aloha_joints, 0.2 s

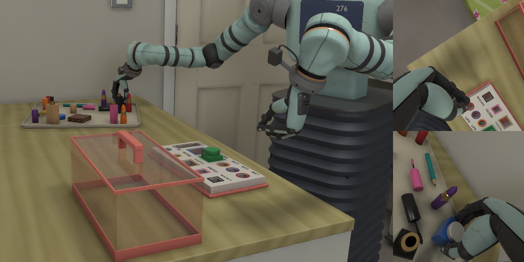R joints -7 51 24 91 51 -108 113, 288 -682 834, 0 0 -100, -11 -99 0, 36, tips 13 15 104, 20 64 105, 5 64 105. L joints 71 24 -13 41 100 -125 142, 633 145 966, -9 -87 -48, -4 -48 88, 0, tips 10 -34 103, 18 -39 105, 3 -41 105. Torso joints 262. Base. Camera 1371 611 1195, -73 -63 -27, -66 75 4
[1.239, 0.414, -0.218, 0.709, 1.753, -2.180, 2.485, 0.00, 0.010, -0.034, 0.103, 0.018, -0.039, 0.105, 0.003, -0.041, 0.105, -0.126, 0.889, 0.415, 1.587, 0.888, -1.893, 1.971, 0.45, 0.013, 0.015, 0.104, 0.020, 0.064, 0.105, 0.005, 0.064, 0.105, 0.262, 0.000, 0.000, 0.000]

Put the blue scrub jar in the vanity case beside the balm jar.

[1.238, 0.415, -0.218, 0.710, 1.754, -2.182, 2.486, 0.00, 0.011, -0.036, 0.102, 0.018, -0.040, 0.104, 0.003, -0.041, 0.104, -0.127, 0.909, 0.475, 1.660, 0.976, -2.021, 1.998, 0.26, 0.014, 0.023, 0.103, 0.020, 0.060, 0.104, 0.005, 0.059, 0.104, 0.262, 0.000, 0.000, 0.000]
